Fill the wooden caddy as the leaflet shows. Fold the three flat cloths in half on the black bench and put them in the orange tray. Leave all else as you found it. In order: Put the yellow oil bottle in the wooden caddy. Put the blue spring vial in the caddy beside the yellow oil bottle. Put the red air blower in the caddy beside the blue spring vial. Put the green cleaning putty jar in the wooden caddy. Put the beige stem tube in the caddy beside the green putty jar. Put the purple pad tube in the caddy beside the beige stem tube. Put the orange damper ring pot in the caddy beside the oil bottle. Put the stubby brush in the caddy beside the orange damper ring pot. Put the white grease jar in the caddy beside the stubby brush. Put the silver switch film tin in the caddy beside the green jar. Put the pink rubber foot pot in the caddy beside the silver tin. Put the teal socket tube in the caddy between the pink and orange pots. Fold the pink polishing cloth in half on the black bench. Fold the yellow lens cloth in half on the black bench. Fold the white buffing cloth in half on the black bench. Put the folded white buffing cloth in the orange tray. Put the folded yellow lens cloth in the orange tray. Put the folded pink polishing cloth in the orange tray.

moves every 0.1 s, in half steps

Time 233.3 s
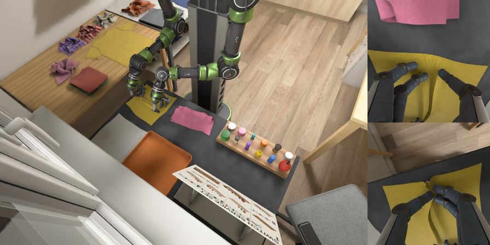C559 R413748452500600500572500570000t500501642i512517646m488517645e476684534 L451748425500600500443500418029t500527646i512470647m488493647e547690444

L500504500t500492498i500505499m500506497
Lt500488497i500508499m500508496
Lt500489497i500509498m500509496
hold
L500504497t500495499i500508499m500505499
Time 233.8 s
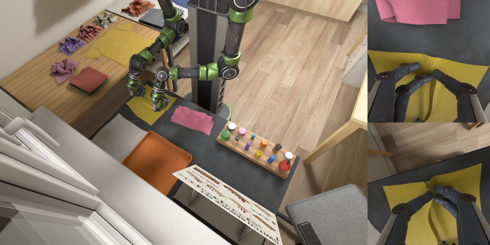C559 R413748452500600500572500570000t500501642i512517646m488517645e476684534 L451748425500600500443500418009t500515643i512476645m488502643e547690444

Li500506499m500504499
L500504500t500497500
Lt500497499i500506499m500504499
L500504500t500496499
Lm500504499
Li500505500m500504499
hold
Lt500496499
Li500505499
Lt500495499
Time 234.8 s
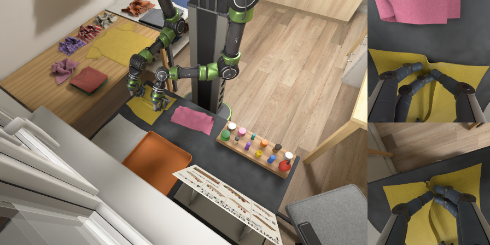C559 R413748452500600500572500570000t500501642i512517646m488517645e476684534 L451748425500600500443500418003t500512643i512480645m488504644e547690444

Li500506499
hold
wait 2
R498502499 L501502498t500495498
R498500499 L501500498
R498496499 L498496499i500505499
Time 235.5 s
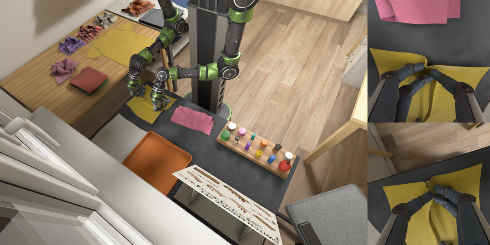C559 R413748452500600500572500570000t500501642i512517646m488517645e476684534 L451748425500600500443500418001t500511643i512483645m488504645e547690444

R501490498 L498490499
R501488498 L497486500
R501484498m500495499 L499484502
R501484498 L499484502i500501500
R501484498i500494499 L500484500
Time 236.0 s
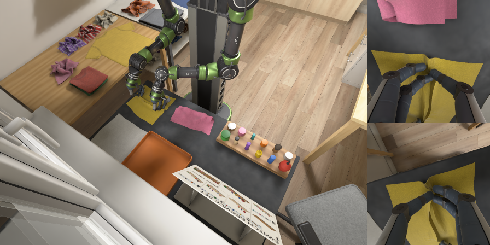C559 R413746452500600500572500570000t500501642i512516645m488514645e476684534 L450746425500600500443500418000t500511643i512486644m488504645e547690444

R501484498t500504498 L500482500
R501486498 L500484500t500501503i500500503m500496502
Rt500505498 L500490500m500492502
Lt500499502i500501502
Ri500494498m500495498 Lt500496500i500505500
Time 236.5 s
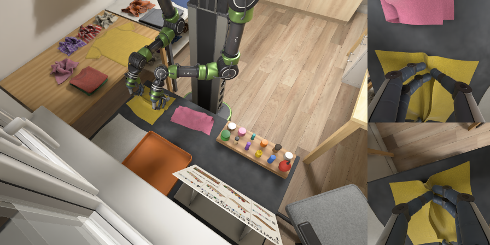C559 R413744451500600500572500570000t500501642i512515646m488514646e476684534 L450744425500600500443500418002t500511646i512486647m488498647e546690444

Lt500499500i500503500m500493500
Lt500510500i500494500m500485500
Lt500519500i500484500m500480500
Lt500522500i500481500m500476500
Lt500516500i500484500m500482500
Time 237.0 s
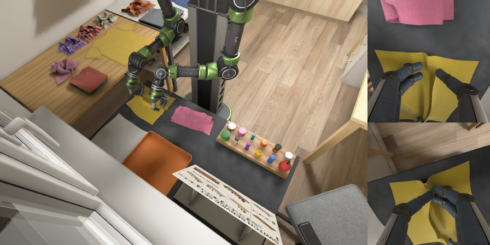C559 R413744451500600500572500570000t500501643i512515646m488514646e476684534 L450744425500600500443500418031t500525646i512477647m488478647e546690444

hold
hold
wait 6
L502500501
L502504501
L500508503
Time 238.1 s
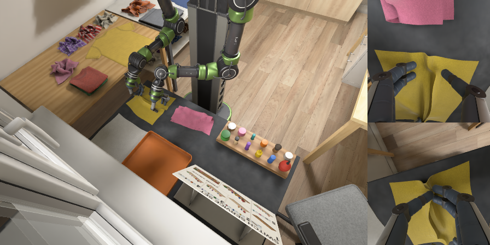C559 R413744451500600500572500570000t500501643i512515646m488514646e476684534 L450744425500600500443500418049t500534646i512467647m488467647e546690444

L500512503
L499512504
L499514504
L500512503
L500510503
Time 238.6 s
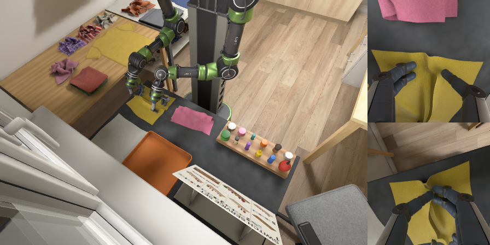C559 R413744451500600500572500570000t500501642i512515646m488514646e476684534 L450746426500600500443500418049t500534646i512467647m488467647e546690444

hold
hold
hold
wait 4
L500502500
hold
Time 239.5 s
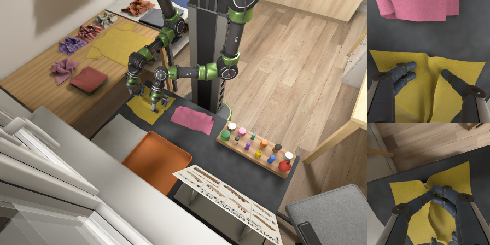C559 R413744451500600500572500570000t500501642i512515646m488514646e476684534 L449747426500600500443500418049t500534646i512467647m488467647e546690444

hold
L502502501
hold
L503502500
hold
L501504498i500499500
hold
hold
L502502501
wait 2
Lt500495500i500505500m500505500
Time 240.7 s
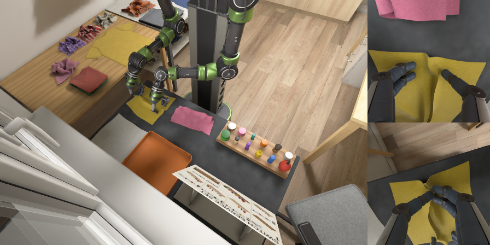C559 R413744451500600500572500570000t500501642i512515646m488514646e476684534 L449748426500600500443500418050t500534646i512467647m488467647e546690444

hold
L502504501t500495500
Lt500495500i500505500m500505500
L501502498t500495500i500505500m500505500
Lt500494500m500505500
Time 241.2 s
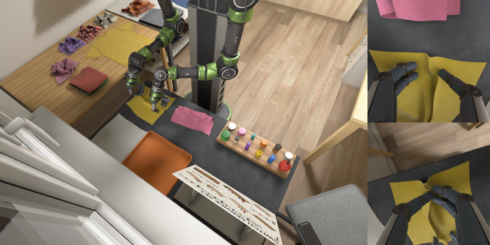C559 R413744451500600500572500570000t500501643i512515646m488514646e476684534 L450748426500600500443500418039t500527646i512468647m488473647e546690444

Lt500494500i500505500m500505500
Lt500494500i500501500m500505500
Lt500494500m500505500
Lt500494500m500505500
L502504501t500494500m500505500
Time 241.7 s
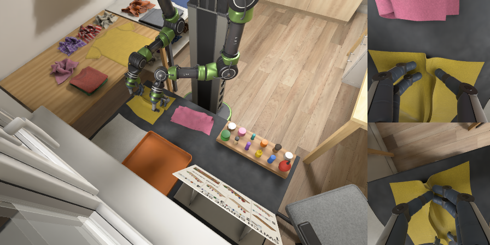C559 R413744451500600500572500570000t500501642i512515646m488514646e476684534 L449748426500600500443500418030t500520646i512467647m488480647e546690444

L502504501t500493500i500501500m500505500
Lt500498499m500505500
Lm500505500
Lm500505500
Lm500505500
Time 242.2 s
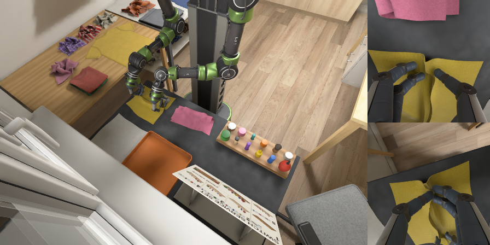C559 R413744451500600500572500570000t500501642i512515646m488514646e476684534 L449748426500600500443500418024t500519646i512468647m488486647e546690444

Lm500506500
hold
L501502498500500500500t500498500i500502500m500503499
L501504498t500493498i500506499m500506497
Lt500488495i500511497m500510495
Lt500487494i500513497m500511495
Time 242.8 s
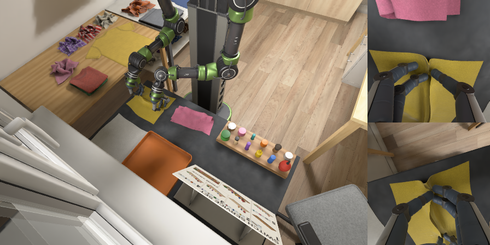C559 R413744451500600500572500570000t500501642i512515646m488514646e476684534 L450748426500600500443500418009t500510643i512474645m488494644e546690444

Lt500490496m500508497
Li500506499
L502500501i500503500m500506499
L502502501t500494498i500502500m500507498
L502504501t500494498i500502500m500508498
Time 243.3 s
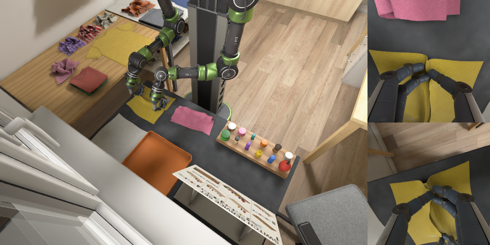C559 R413744451500600500572500570000t500501642i512515646m488514646e476684534 L450748426500600500443500418001t500507642i512483644m488495645e546690444

Lt500493498i500502500
Li500502500m500509497
Lt500493497i500502500
Lt500492497m500510497
hold
Li500501500
Li500502500m500511496
Lt500491497
Lt500491496
hold
Lt500491496i500502499m500512496
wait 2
Lt500490496
hold
L502504501t500491496i500501500
R502496501 L502502501m500511496
R503494500 L502496501t500492497
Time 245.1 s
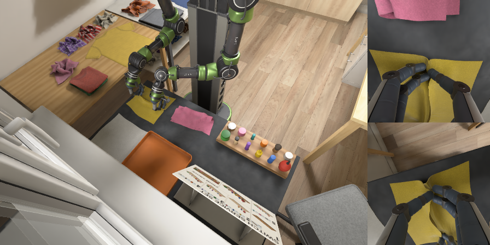C559 R413744451500600500572500570000t500501642i512515646m488514646e476684534 L449748426500600500443500418000t500507644i512486644m488495646e546690444

R501488498 L502490501
R501486498 L500484500
R500482497 L499478502
R501482496 L497476500
R501482496 L497474500
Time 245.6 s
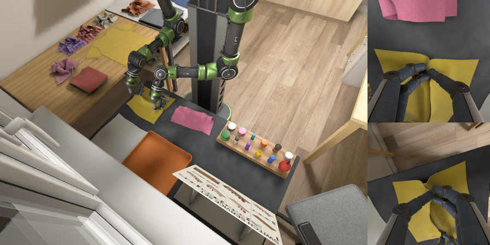C559 R413741451500600500572500570000t500501642i512515646m488514646e476684534 L449745426500600500443500418000t500507644i512486644m488495647e546690444

R501484496 L498474499
R500484497 L498474499501500498500
R500482497 L498476499
R500482497 L497474497
R498482496 L497474497
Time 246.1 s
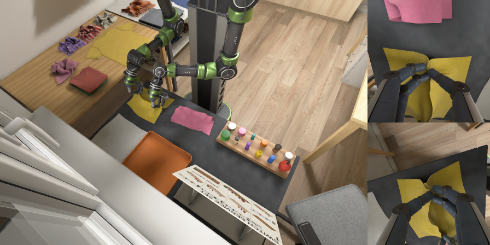C559 R413738450500600500572500570000t500501642i512515646m488514646e475684533 L449741425500600500443501418000t500507644i512486644m488495647e545690444

R501482496 L497474497
R501484496 L498476496
R500484497 L498478496
R500486497 L500480497
R500488497 L498484499
